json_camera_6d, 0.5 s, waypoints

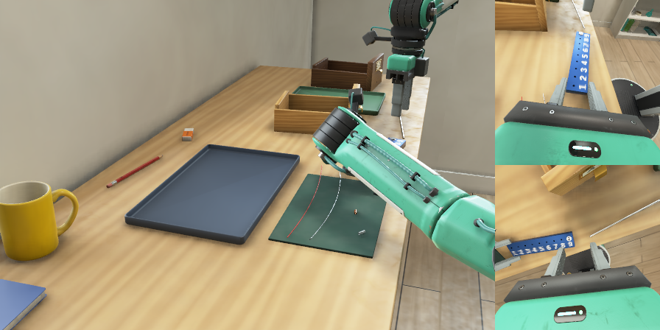R 339 -127 1175, 0 92 39, 53 -34 78, 48. L 245 -3 1055, 44 22 87, 85 20 -48, 40. Camera 1233, -1 -92 -39
{"right": {"position": [0.339, -0.127, 1.175], "rotation": [-0.851, -0.204, 0.484, 0.525, -0.335, 0.782], "gripper": 0.048}, "left": {"position": [0.245, -0.003, 1.055], "rotation": [0.284, -0.953, 0.103, 0.852, 0.201, -0.483], "gripper": 0.040}}

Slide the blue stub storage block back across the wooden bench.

{"right": {"position": [0.380, -0.232, 1.193], "rotation": [-0.854, -0.204, 0.479, 0.521, -0.334, 0.786], "gripper": 0.060}, "left": {"position": [0.245, -0.003, 1.055], "rotation": [0.292, -0.950, 0.109, 0.853, 0.208, -0.478], "gripper": 0.060}}
